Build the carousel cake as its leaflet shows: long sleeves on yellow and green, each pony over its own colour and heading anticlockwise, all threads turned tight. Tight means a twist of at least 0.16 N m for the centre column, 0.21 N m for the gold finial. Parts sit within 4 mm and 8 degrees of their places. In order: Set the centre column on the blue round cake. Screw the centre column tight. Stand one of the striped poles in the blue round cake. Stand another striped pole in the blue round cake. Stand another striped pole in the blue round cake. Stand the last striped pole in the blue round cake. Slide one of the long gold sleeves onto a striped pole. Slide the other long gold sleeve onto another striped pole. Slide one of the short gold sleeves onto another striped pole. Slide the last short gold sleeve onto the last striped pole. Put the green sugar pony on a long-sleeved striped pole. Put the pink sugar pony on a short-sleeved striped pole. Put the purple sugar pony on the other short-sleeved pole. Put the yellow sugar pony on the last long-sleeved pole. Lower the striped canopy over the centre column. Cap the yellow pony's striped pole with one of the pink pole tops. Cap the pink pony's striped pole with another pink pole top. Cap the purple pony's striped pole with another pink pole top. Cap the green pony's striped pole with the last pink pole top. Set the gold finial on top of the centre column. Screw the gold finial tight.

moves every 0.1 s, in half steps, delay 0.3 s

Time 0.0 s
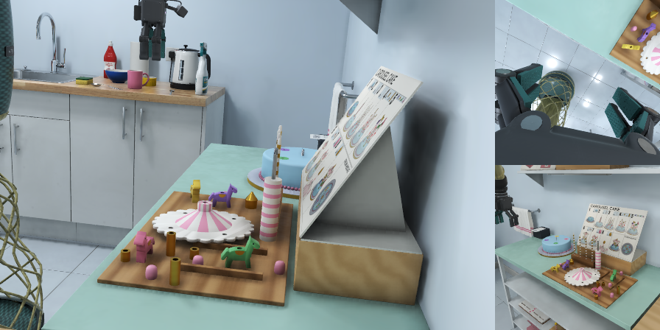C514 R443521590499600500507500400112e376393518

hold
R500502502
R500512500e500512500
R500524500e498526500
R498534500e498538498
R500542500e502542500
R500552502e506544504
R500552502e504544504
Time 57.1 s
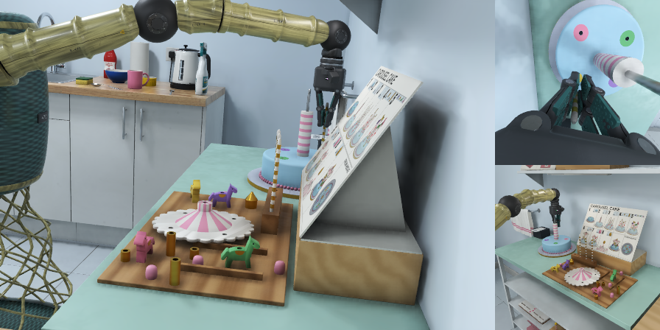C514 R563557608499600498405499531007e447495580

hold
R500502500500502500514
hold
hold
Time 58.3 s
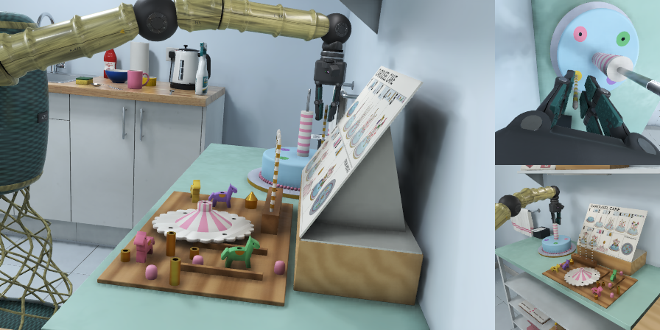C514 R563549608499600499405500531021e447494580

R438484521500466500500
R432488521500464502500e452412475
R430494521500462502500e453422473
R434494513500462500500e455432471
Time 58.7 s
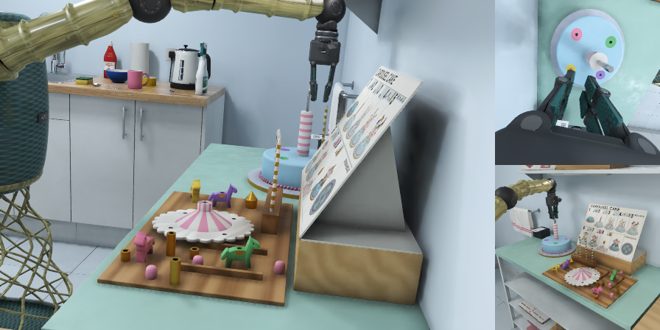C514 R557538610500600499402500519021e441480579

R442494499500462500500e461444465
R452496479500462502500
R465498457500462502500
R473498441500462502500
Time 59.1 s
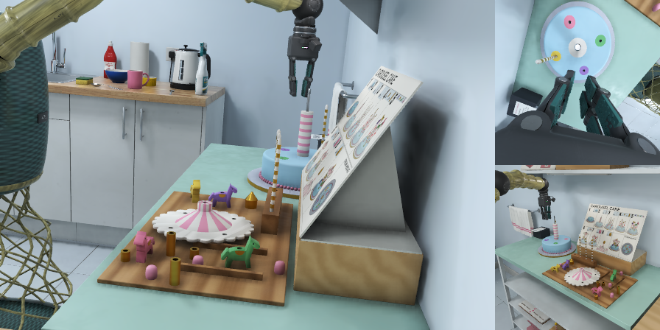C514 R542536614500600498400500490021e430462573

R475498432500462502500
R477500430500462500500
R477502430500462500500e483486424
R477502432500462502500
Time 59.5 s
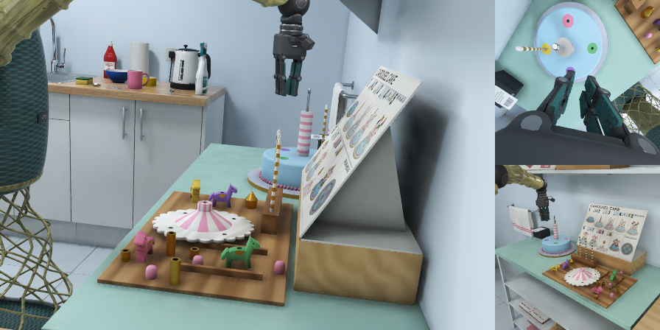C514 R534536606501600498408500462021e424453562

R477504430500462502500
R477504432500462500500
R477504432500462500500
R477504430500462500500e481502426
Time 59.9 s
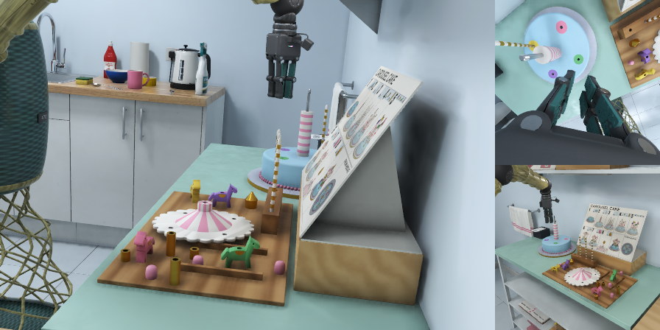C514 R528536589501600499425500434021e418449542

R477504430500462500500e481506426
R477504430498464500500e479506430
R477504432498464500500
R477504432500462502500
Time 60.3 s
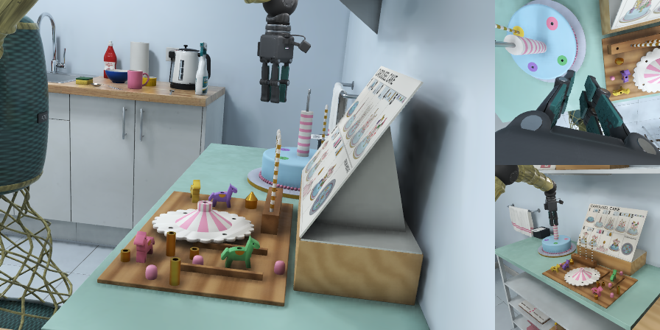C514 R523537576502600500445501417021e414449530

R477504432500462502500
R477504430500462500500
R477504432498462500500e473518433
R477504432498462500500
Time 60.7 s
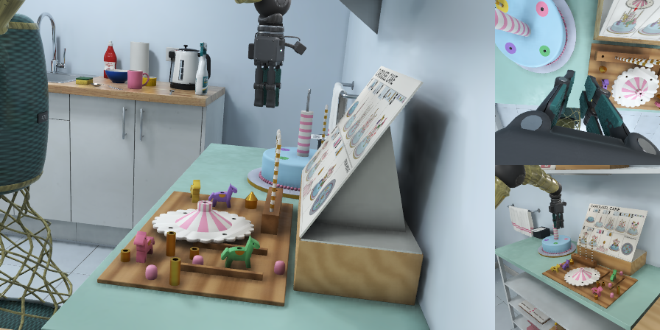C514 R518538560502600500471501404021e409450515

R479506432500462502500
R483504434500462502500
R497504444500462500500
R515504456500462500500e505532468
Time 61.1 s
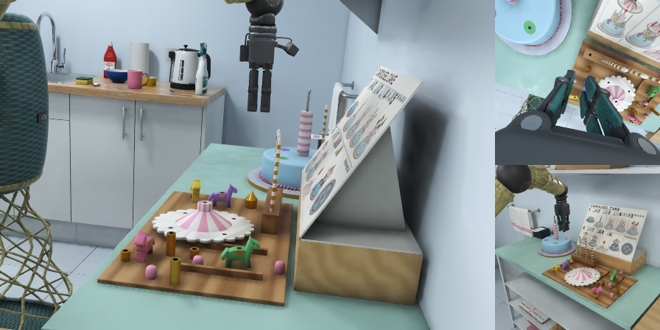C514 R513539545502600500500500400021e403454500

R539506467498462500500e526536486
R556506477498464500509e540536503
R562504487500466500500
R554504491500470500500
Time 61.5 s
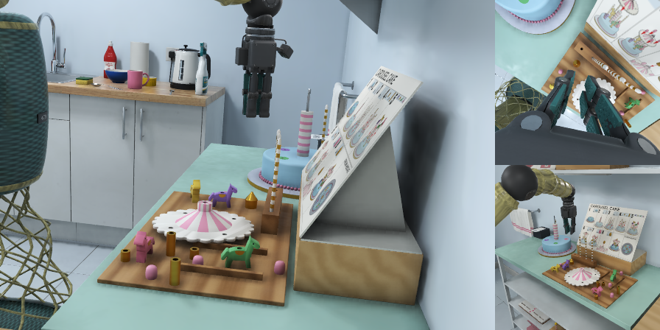C514 R512540533502600502529501404021e401459490

R540502493498478498500
R524502496498488498500
R512498500500494498500
hold
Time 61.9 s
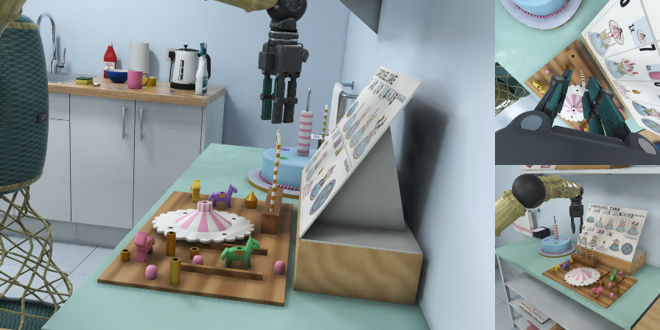C514 R525541528501600502553502415030e410467492

hold
hold
hold
hold
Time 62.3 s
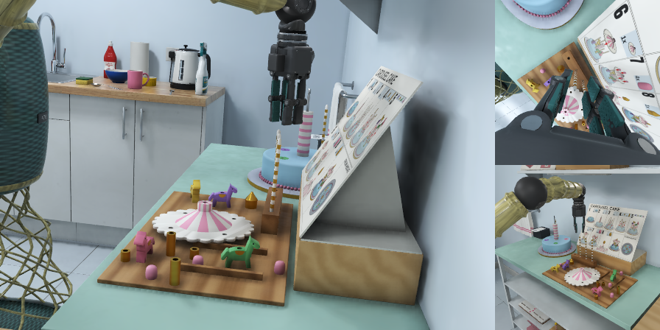C514 R528542528502600502558501418030e412469494

hold
R500498502
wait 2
R500504502
R498522502
R498542500
R500556500e508520490
R500560500e510524490
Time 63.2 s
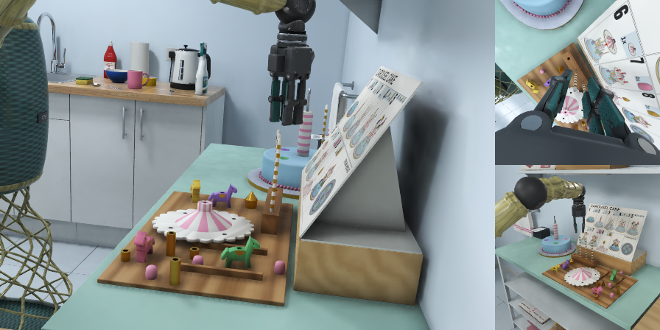C514 R528542528502600502558501418030e412469494

R498556500e508520492
R498548500e508518492
R498536502
R500524502
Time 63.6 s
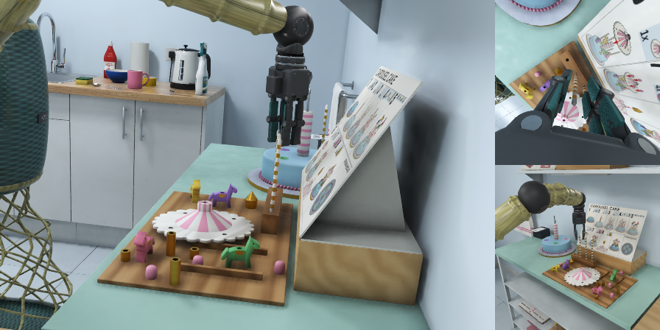C514 R528556528502600502558501418030e414473492

R500512502
hold
hold
R500498500500500500470
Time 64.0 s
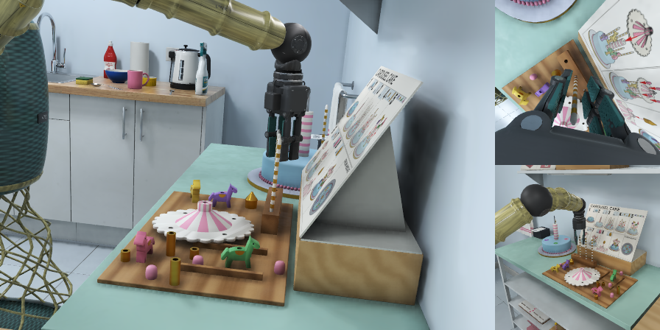C514 R528562528502600502558501418030e415475491

hold
hold
hold
hold
hold
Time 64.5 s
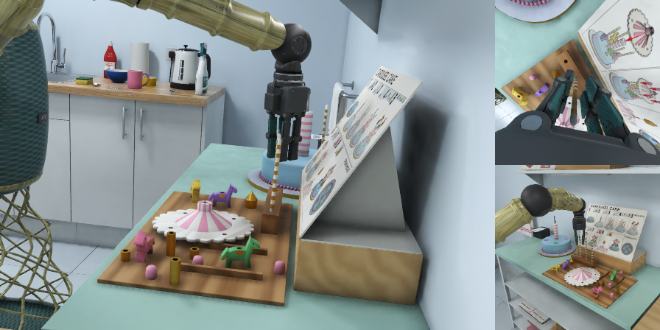C514 R528562528502600502558501418007e415475491

R498486500
R498460502
R498440502
R498430502
R500440502e492484504
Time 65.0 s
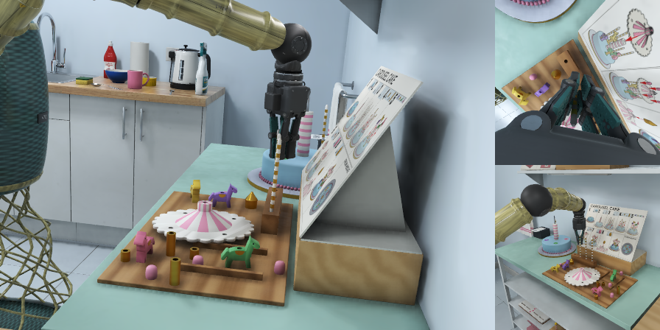C514 R528561528502600502558501418007e415475491

R500456500e496492502
R500476498
R500490502
hold
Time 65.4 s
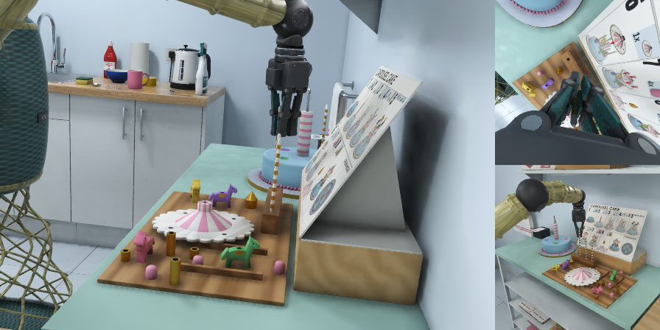C514 R528548528502600502558501418007e413470493

hold
R500500500
hold
R502498504
